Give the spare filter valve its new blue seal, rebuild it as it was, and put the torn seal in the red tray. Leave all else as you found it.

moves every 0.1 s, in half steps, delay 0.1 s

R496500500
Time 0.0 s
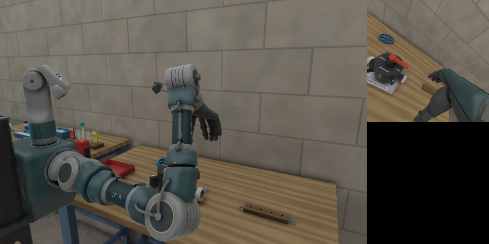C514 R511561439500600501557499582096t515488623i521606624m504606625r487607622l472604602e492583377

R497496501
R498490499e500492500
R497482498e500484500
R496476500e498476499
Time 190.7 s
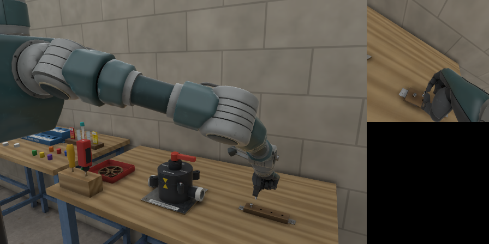C514 R564616458492600505554500584000t518534607i519554609m507544567r490541559l478541554e520527373

R419470555500464500500
R420470553502464501500
R420472553502464501500
R420470553500464500500
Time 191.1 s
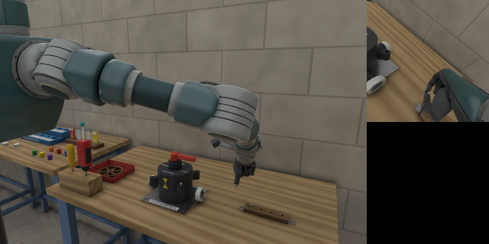C514 R548610469490599503530500595000t518534607i519554609m507544567r490541559l478541554e520526375

R420470553500464500500e502504532
R422470554500464500500e502502536
R423470552500466500500e502504540
R423472552500466500500
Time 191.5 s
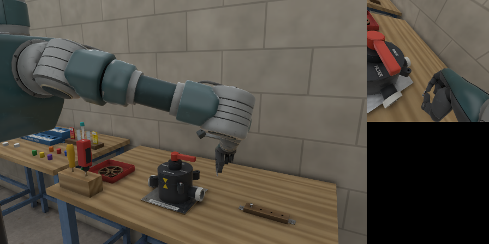C514 R532604481491600500504500600000t518534607i519554609m507544567r490541559l478541554e521527381

R425472549502466501500
R434476545502470501500
R446486536500476500500
R467506520500484500500
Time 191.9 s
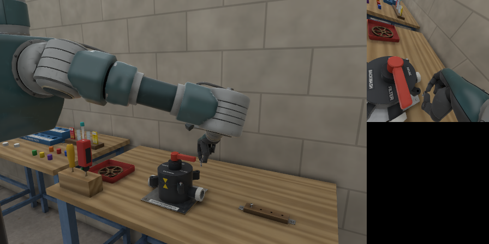C514 R518599492490600499481500598000t518534607i519554609m507544567r490541559l478541554e520529390

R487522506
R496520500500498500500
hold
hold
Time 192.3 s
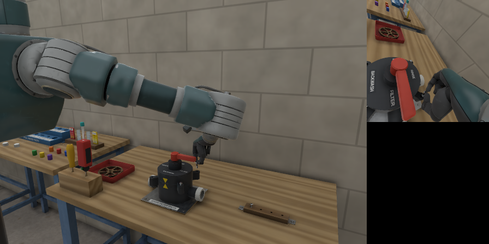C514 R515603493490600498475500597000t518534607i519554609m507544567r490541559l478541554e519531394

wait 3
R499498497
R501500498
hold
hold
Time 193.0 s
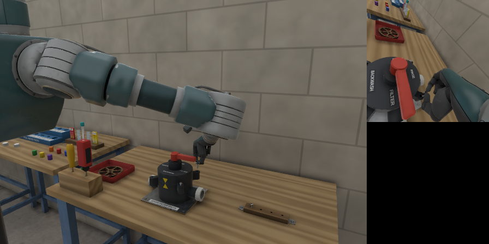C514 R516603493491600498475500597000t518534607i519554609m507544567r490541559l478541554e519531394

hold
R497500498501500503500
R497504498502500508500
R498508499503500511500
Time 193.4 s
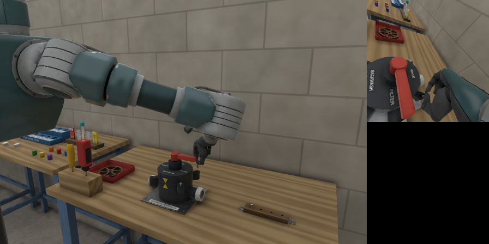C514 R516603493489599498475499597000t518534607i519554609m507544567r490541559l478541554e519532394

R498508499503500511500
R497508501501500510500
R497508501501500510500
R497508501
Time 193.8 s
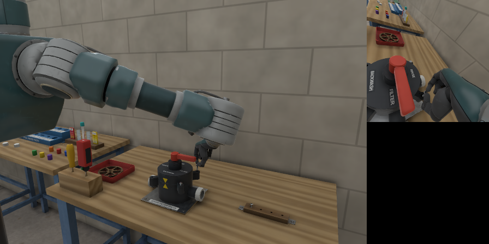C514 R515605494481598500475496597000t518534607i519554609m507544567r490541559l478541554e518534394

R499508502
R497508501
R497508501
hold
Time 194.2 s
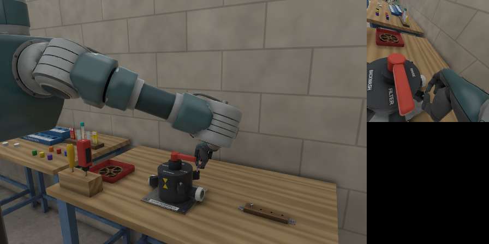C514 R516607494479598500476495597000t518534607i519554609m507544567r490541559l478541554e518536395

hold
R497500498
Rt500503499i501496497
hold
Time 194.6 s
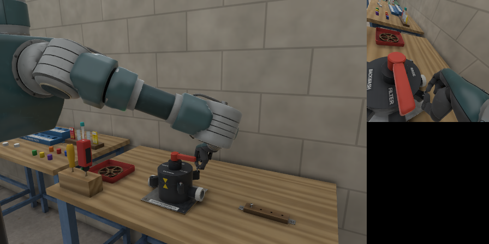C514 R516608494479598500476495597000t518534607i519554609m507544567r490541559l478541554e517537395

R497498501
R498500503
R498502503e499502506
R497506501e500500507
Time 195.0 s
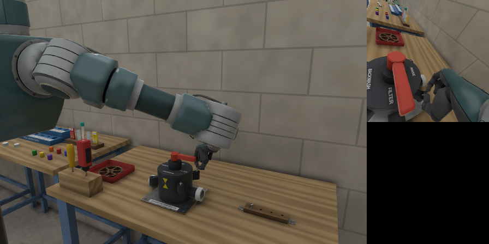C514 R516608494479598500476495597000t518534607i520554608m507544567r490541559l478541554e517537396

R497510498
R498510496
R497504498
Rt500504498i499497499
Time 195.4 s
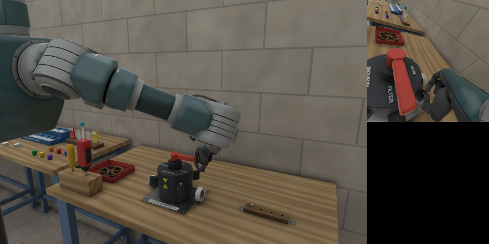C514 R516610494479598500476495597000t518534607i520553608m507544567r490541559l478541554e517537396

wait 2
Rt500502499i500499499
Rt500499500i501500500
Ri500501500
Rt500498500i500502500
Rt500496500i499507500m500500502r500500501l500499501
Rt500494500i499510500m500500504r500500502
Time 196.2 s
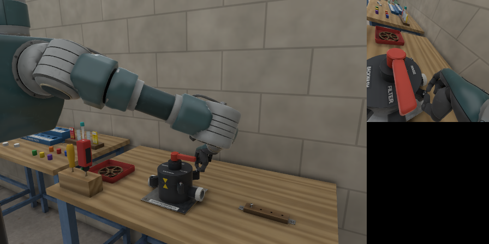C514 R516610494479598500476495597001t517533607i519554608m507544567r490541559l478541554e517537396

Rt500497500m499500505l500500502
Rm499500505r500500502l500500502
Ri499502500r500500502
Rr500500502l500500502
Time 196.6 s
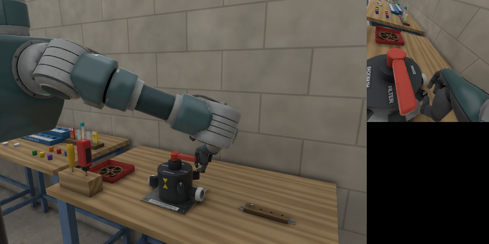C514 R516610494479598500476495597010t517528607i518564608m506543572r490541561l478541556e517537396

R497492498t500501500r500500502
R497482498r500500502
R497468498r500500502l501500501
R498456499
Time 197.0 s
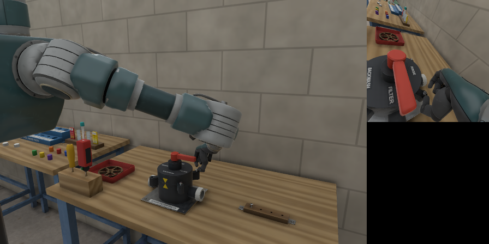C514 R516609494479598500476495597010t517529607i517565608m506543574r490541564l478541557e517536396

R514464488500502496500r500499501
R542492464502504489500l500499501
R564514447502506485500r500499501
R572524440500506484500e503492463
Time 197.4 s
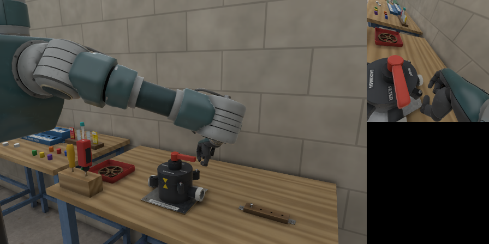C514 R520603491483599501477495597010t517529607i517565608m506543574r490541566l478540558e519533391

R572526440501506482500l501499501e502490464
R571526442501506482500e501494466
R571526442499508481500
R574526441499508481500
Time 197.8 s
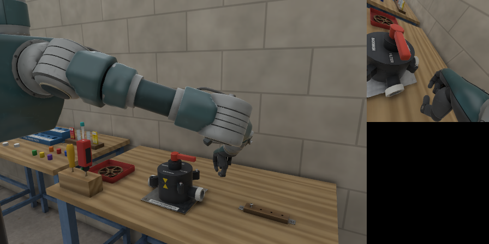C514 R537609478495600502481497598010t517530607i517565608m506543574r490540566l479539560e520531383

R572524440501506482500
R568524443501506482500
R563524449500506484500
R553522457501504487500
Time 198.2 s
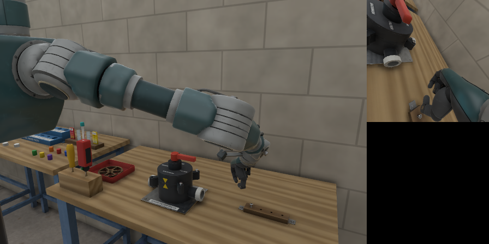C514 R553614465508600502486499599010t517530607i517565608m506543574r490540566l479539560e519531376

R536524470501504491500
R515530486500502493500
R499526497
hold
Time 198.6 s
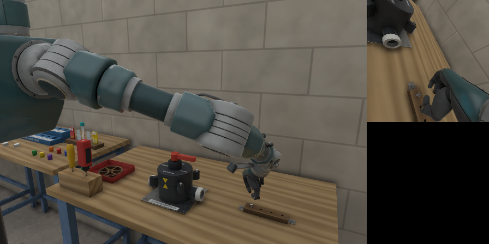C514 R562620458516599502488500599010t517530607i517565608m506543574r490540566l479539560e518534375

R498500499
hold
hold
R497508501
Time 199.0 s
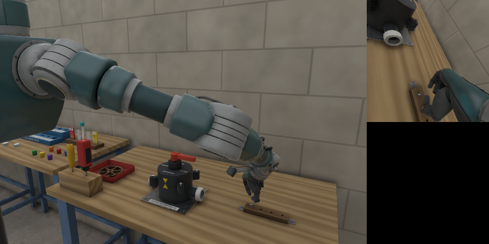C514 R562622459516599502488500599010t517530607i517565608m506543574r490540566l479539560e518535376

R497520501e497512517
R497524501
R500520500
R498516499
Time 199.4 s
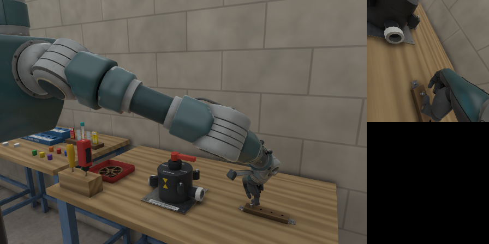C514 R562626459516599502488500599010t517530607i517565608m506543574r490540566l479539560e517537378

R496514500
hold
hold
hold
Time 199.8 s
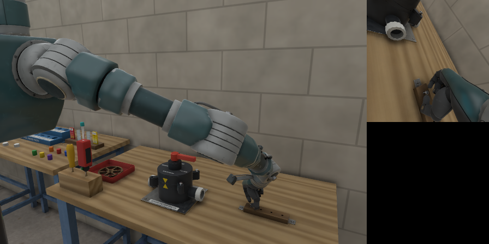C514 R563629459516599502488500599010t517530607i517565608m506543574r490540566l479539560e516539379

Rt500505500i501495500
hold
Ri500495500m500500501
Ri500495500
Ri500495500
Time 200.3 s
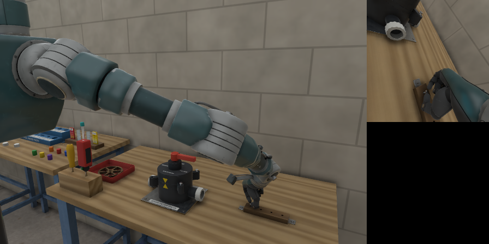C514 R563629459516599502488500599003t517534607i518560608m506543574r490540566l479539560e516539379

Rt500501499i501494499
Rt500503499i501494499
Rt500499499i500499499
Rt501502498i501498498m500500498r500500498l500501498
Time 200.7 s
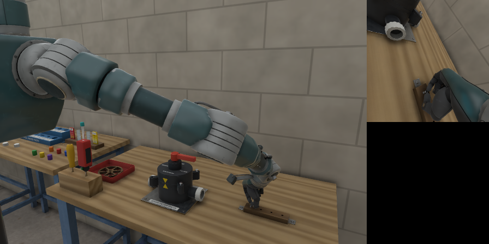C514 R563629459516599502488500599000t517535607i519555608m506543574r490540566l479539560e516539379

Ri500498498m500500497r500500497l501500497
Ri500497499m500500497r500500497l501500497
Rt500503499m500500497r500500497l500500497
Rm500500497r500500497
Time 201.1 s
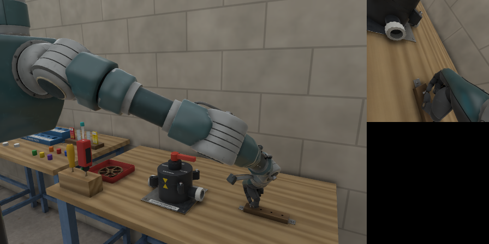C514 R563629459516599502488500599000t518535606i519555607m506543572r490540564l479539557e516539379

R497494498m500500497l500501498
R497488498
R498482499m500501498r500501498l500501499
R498476499
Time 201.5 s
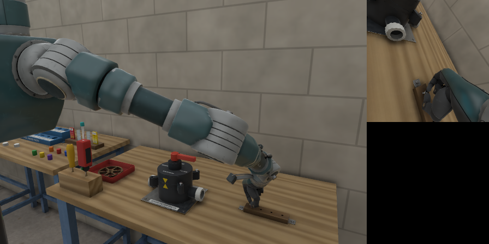C514 R562628459516599502488500599000t517535606i519555608m506543568r490540561l479540554e517538379

R496472500
R491466499
R486456496
R465454489
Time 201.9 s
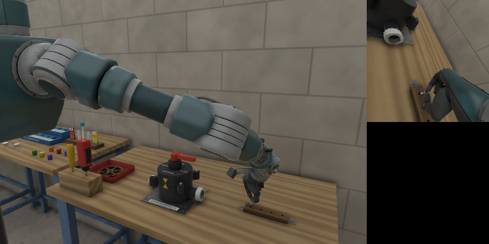C514 R562623459516599502488500599000t517535606i519555608m506544567r490541559l478541554e518535376

R430462477500498500500
R403470468499496502500
R395472466499496502500
R395472466502496501500
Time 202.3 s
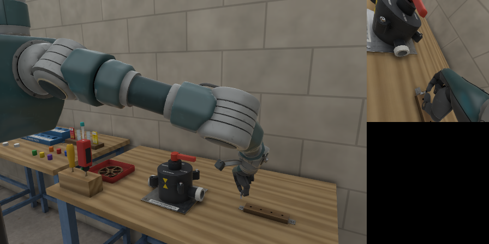C514 R550615455516599502487500599000t517535606i519555608m506544567r490541559l478541554e518525366

R395472469
R394472475499496502500
R392472483499496502500
R392472494499496502500
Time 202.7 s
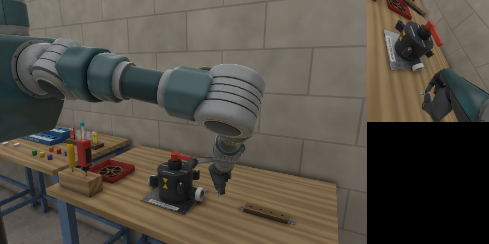C514 R528609448516599503484500599000t517535606i519554608m506544567r490541559l478541554e517516356

R392470511
R398468528500496500500
R403470543500496500500
R412472555500496500500e510536546
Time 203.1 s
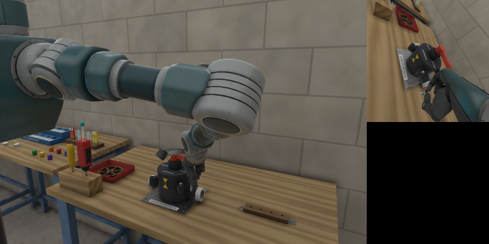C514 R506603450516599503481500598000t517535606i519554608m506544567r490541559l478541554e516516355

R418472565499496502500
R421472572500496500500
R422474573500496500500
R424474574500496500500
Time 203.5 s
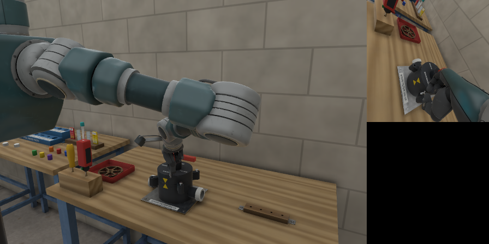C514 R488597464515599503478500598000t517535606i519554608m506544567r490541559l478541554e519526367

R427474573500496500500i501496498r500501499
R437494560
R458526540e488534551
R475546518500498500500
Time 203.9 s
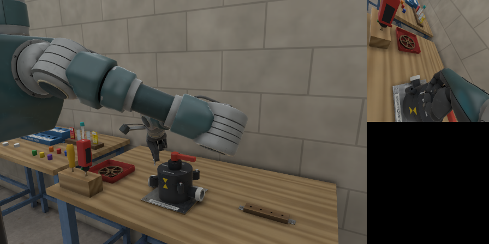C514 R474593480515599504476500597000t517535606i519554608m506544567r490541559l478541554e517537386

R490546506
R496532500
R497514498
hold
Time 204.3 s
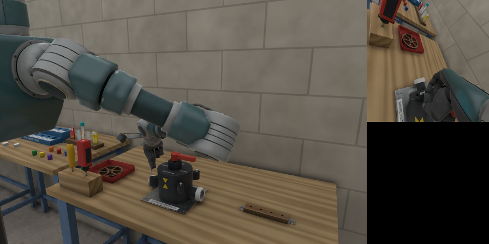C514 R471602482515599503475500597000t517534606i519554608m506544567r490541559l478541554e515542389

hold
hold
R498510499
R499518497
R498518499
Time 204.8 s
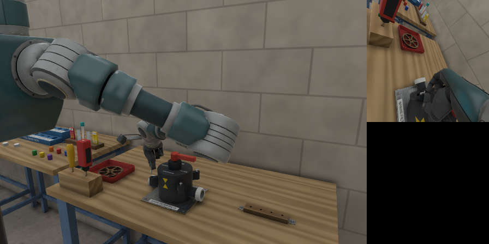C514 R471603482515599504475500597000t517534606i519554608m506544567r490541559l478541554e515543389

R499512502
R499510502
R499508502
R499506502
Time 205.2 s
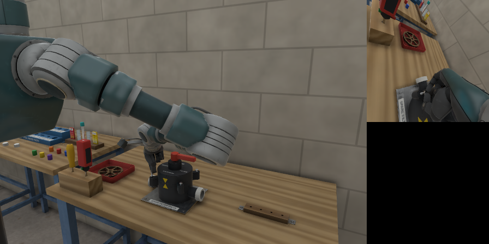C514 R471606482515599504475500597000t517534606i519554608m506544567r490541559l478541554e514544389

R497506501
R497504498
hold
hold
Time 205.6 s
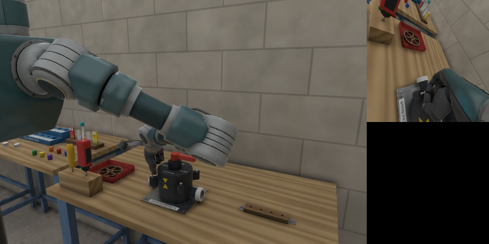C514 R471608483515599504475500597000t517534606i519554608m506544567r490541559l478541554e514545389

hold
R497500501
R499500502
R499504502
R497508501
R497510498
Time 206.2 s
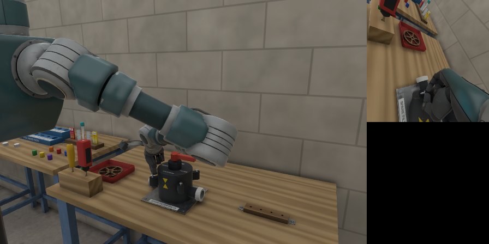C514 R472608483515599504475500597000t517534606i519554608m506544567r490541559l478541554e514545389

R497508498
R497504498
hold
hold
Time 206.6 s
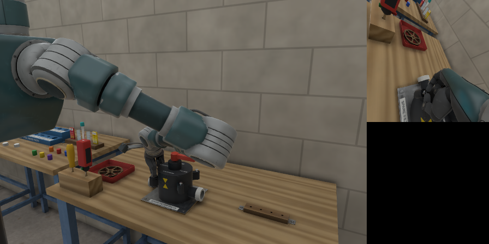C514 R472610483515599504475500597000t517534607i519554608m506544567r490541559l478541554e514545389

Rt500502499i500498499
Rt501500500i500499500
Rt500499500i500501500
Rt500498500i500502500
Rt500497500i500503500
Rt500493500i499510500m500500502r500500502l500500502
Rt500496500m500499505r500499505l500500503
Rt500499500i499506500m500500505
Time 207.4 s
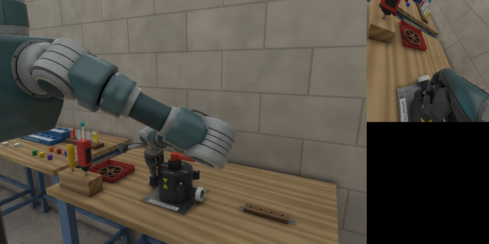C514 R471610483515599504475500597006t517530607i519558608m506544567r490541559l478541554e514546389

Rm500500504r500499504
Rm500500503r500500502l500500502
R498494499r500500502
R498482499
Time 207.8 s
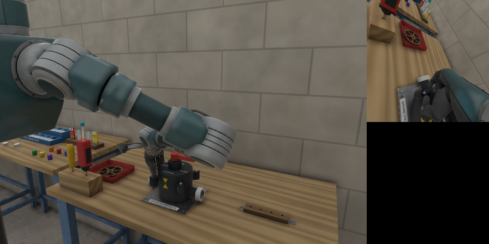C514 R472610483515599504475500597010t517529607i518564608m506544573r490540565l478540557e514546389

R497474501l501499501
R497472501
R497474498
R497474498l500499501
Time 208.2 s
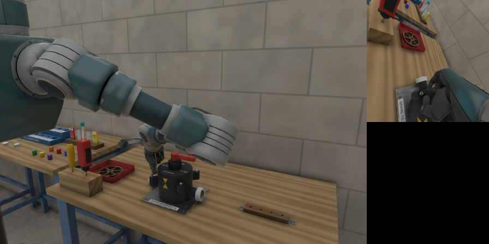C514 R472605483515599504475500597010t517529607i518564608m506543574r490540566l479540559e514544389

R498480499
hold
hold
hold
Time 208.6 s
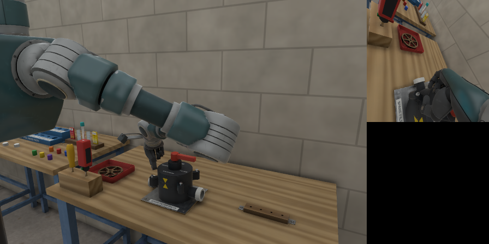C514 R472602483515599504475500597010t517529607i518564608m506543574r490540566l478539560e515542389

hold
hold
R496500500
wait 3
Rt500500501i499501502m500500501
Rt501493509i499509511m499501512r500499505l501500501
Rt501479517i497524517m498510532r499501525l502497513
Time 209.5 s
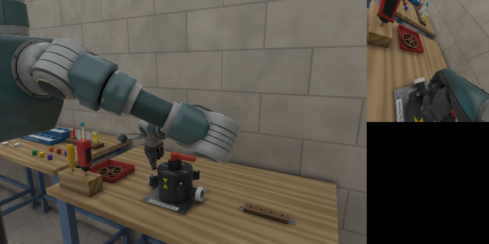C514 R471602483515599504475500597011t517529608i517566610m506543575r490540566l478539560e515542389

Rt499468515i501534513m498539546r496526550l499510537
Rt499468506i502527503m498559535r497557548l494542545
Rt497480500i506514499m500542517r499557526l492567525
Rt498491498i504505499m501523501r501534506l493548505
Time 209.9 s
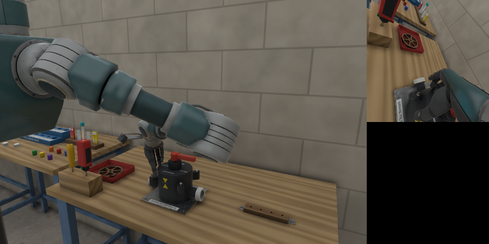C514 R471602483515599504475500597088t517493624i518601625m503590625r487579623l475564607e515542389

Rm500510499r501516498l499525494
Rr500509498l500508496
Rm500504500
Rl500502499
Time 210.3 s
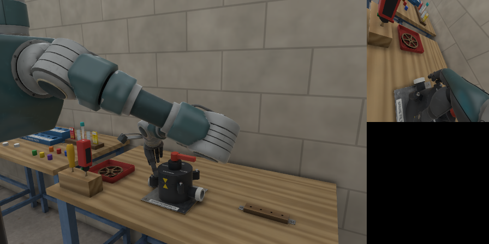C514 R471602483515599504475500597096t515489623i521605625m504605625r488605622l472603603e515542389

R496492500t500509502i500495501m500494501r500495500l500498501
R490472501500496500500t500515502i500490501m500488500r500489500l501493504
R476454505500490500500t500516501i500490500m500488500r500488500l501492504
R450448510499482502500t500511500i500493499m500489500r500488500
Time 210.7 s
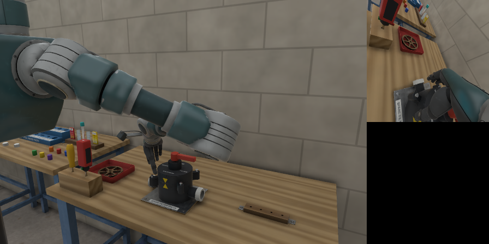C514 R470598483515599504473500596082t515500625i521595627m504597625r488598622l472600605e516542389

R424448515498476503500t500503500i500493499m500495500r500495500l500493503e501490554
R410452519495474504500t500502500i500496500m500495500r500495500l500493503
R407454520495472504500i500501500m500500499
R406456519497472505500t500506500i500501500m500499500
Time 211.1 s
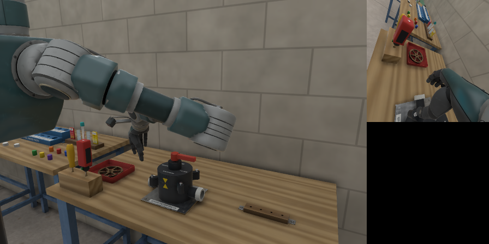C514 R454587487512599504457501590067t515506625i521588626m504589625r488589622l472591609e515540400

R406456519497472505500t499500500m500499500
R406456519497472505500t500501500
R407456520498472503500t500504500i500497500m500497500
R407456520498472503500t500499500m500498500
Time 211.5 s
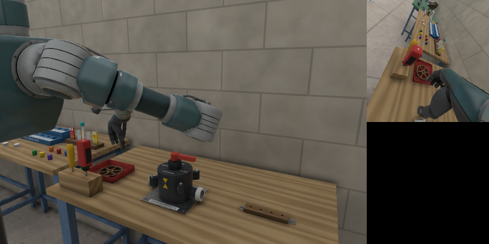C514 R434578491507600504439501579065t515509625i521589625m504588625r488587622l473589609e510540417

R407456520497472505500l500501500
R406456519497472505500
R407456520497472505500e449476579
R407456520497472505500
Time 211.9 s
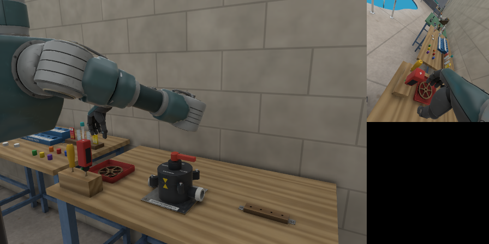C514 R415569496504600503424501565063t515508625i521586626m504586625r488587622l473589609e501538435

R418468517498474503500
R437494512498480503500
R459518506498486503500
R480532502
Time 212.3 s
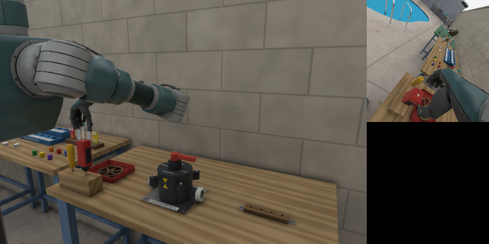C514 R399565499501600501414500550064t515508625i521586626m504586625r488587622l473589609e491534449

R496530500500498500500
R498518499
R498506499
hold
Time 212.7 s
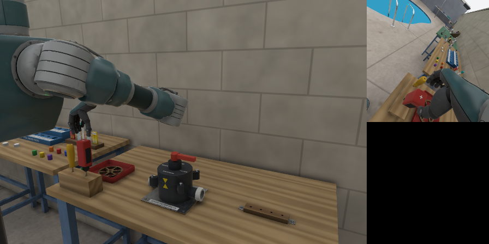C514 R398570500500600500413500549064t515508625i521586626m504586625r488587622l473589609e489537449

hold
R500518500
R503538499500498500500
R503550499
R500552500
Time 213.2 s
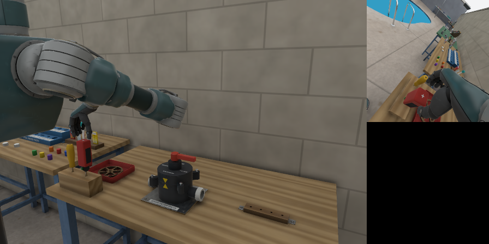C514 R399573500500600500412500548064t515508625i521586626m504586625r488587622l473589609e489540447

R498552499
R497550498
R497542498
R496532500
